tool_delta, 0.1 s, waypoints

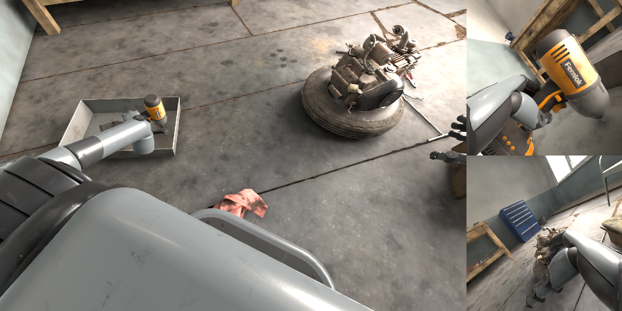R 473 346 247, -61 33 72, 74 -9 67, 96, tips 17 -13 122, 29 106 123, 6 107 125, -18 107 121. L -416 672 570, -32 81 50, 46 59 -66, 16, tips 17 -33 123, 25 -65 123, 6 -66 124, -15 -72 121. Camera 756, 0 86 51, 100 0 0

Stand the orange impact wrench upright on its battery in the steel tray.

R500500499500500500500 L499471468500509494484t505467484i499511497m500508496r500504499
